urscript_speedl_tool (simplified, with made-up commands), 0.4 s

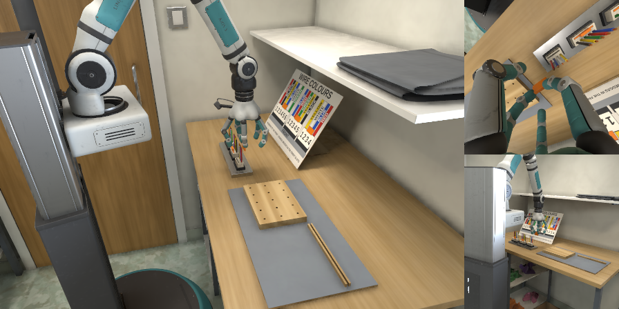R 25 485 984, 0 100 -1, 98 0 20, 94, tips 0 -54 147, 16 -6 146, 33 45 147, -32 45 146, -18 -4 147. Base. Camera 630, -2 48 88, 100 4 0

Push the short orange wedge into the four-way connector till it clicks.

speedl(in_tool([0.117, -0.041, 0.070, 0.00, 0.00, 0.00]), a=5)
rq_move(104)
set_thumb([0.000, 0.000, 0.000])
set_index([0.000, 0.000, 0.000])
set_middle([0.000, 0.000, 0.000])
set_ring([0.000, 0.000, 0.000])
set_little([0.000, 0.000, 0.000])
set_base([0.000, 0.000, 0.000])
